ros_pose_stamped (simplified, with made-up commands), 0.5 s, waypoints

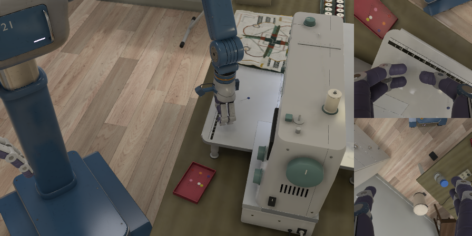R 667 -225 483, 3 0 -100, 0 100 0, 126, tips 0 -75 146, 12 74 147, -12 74 147. L 488 422 130, 1 -1 -100, -92 39 -2, 19, tips 0 18 129, 12 -17 130, -12 -17 131. Camera 1175 -189 1006, -60 40 -69, 57 82 -2
right_pose: {position: {x: 0.6673, y: -0.2251, z: 0.4835}, orientation: {x: 0.000, y: 1.000, z: -0.002, w: 0.014}}
right_gripper: {position: 0.1261}
right_thumb: {thumb_x: 0.0000, thumb_y: -0.0749, thumb_z: 0.1456}
right_index: {index_x: 0.0115, index_y: 0.0736, index_z: 0.1467}
right_middle: {middle_x: -0.0115, middle_y: 0.0736, middle_z: 0.1467}
left_pose: {position: {x: 0.4877, y: 0.4219, z: 0.1303}, orientation: {x: -0.554, y: 0.833, z: -0.008, w: 0.002}}
left_gripper: {position: 0.0188}
left_thumb: {thumb_x: 0.0000, thumb_y: 0.0185, thumb_z: 0.1291}
left_index: {index_x: 0.0115, index_y: -0.0175, index_z: 0.1305}
left_middle: {middle_x: -0.0115, middle_y: -0.0174, middle_z: 0.1307}

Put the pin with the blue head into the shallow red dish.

right_pose: {position: {x: 0.6672, y: -0.2250, z: 0.4842}, orientation: {x: 0.000, y: 1.000, z: -0.002, w: 0.016}}
left_pose: {position: {x: 0.4440, y: 0.5187, z: 0.1172}, orientation: {x: -0.632, y: 0.775, z: 0.002, w: 0.003}}
left_gripper: {position: 0.0190}
left_thumb: {thumb_x: 0.0000, thumb_y: 0.0186, thumb_z: 0.1292}
left_index: {index_x: 0.0115, index_y: -0.0176, index_z: 0.1304}
left_middle: {middle_x: -0.0115, middle_y: -0.0176, middle_z: 0.1306}
